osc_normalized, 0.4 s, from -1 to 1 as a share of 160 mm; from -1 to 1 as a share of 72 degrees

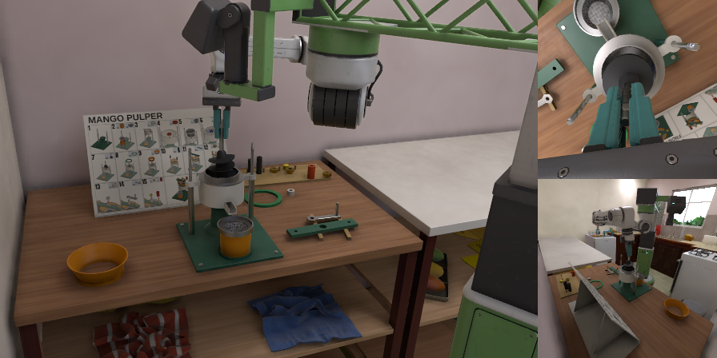R 668 -13 289, -10 13 -99, 80 60 0, 11. Base. Camera -175 910 703, 55 -74 -40, -79 -61 4

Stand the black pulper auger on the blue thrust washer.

[-0.006, 0.005, -0.101, -0.004, -0.001, 0.002, 1.00, 0.000, 0.000, 0.000]
